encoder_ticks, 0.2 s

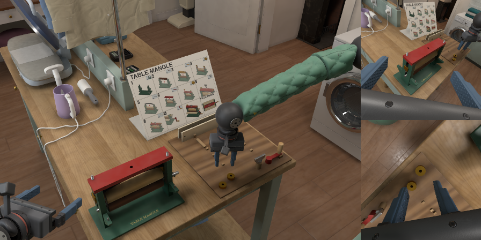R joints 113 39 -114 121 -80 73 -70, 636 -93 143, 0 1 -100, 55 84 1, 44. L joints -45 83 62 119 -47 49 -41, 629 470 365, 53 -76 -37, -82 -58 0, 110. Torso joints 687. Base. Camera 1 536 1032, 64 -45 -62, -58 -81 -1
3333,2491,747,3427,1141,2873,1254,44,1532,2991,2755,3402,1512,2607,1583,110,687,0,0,2048

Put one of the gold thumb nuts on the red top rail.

3304,2484,723,3428,1099,2848,1266,44,1533,2991,2756,3402,1512,2608,1583,110,686,0,0,2048
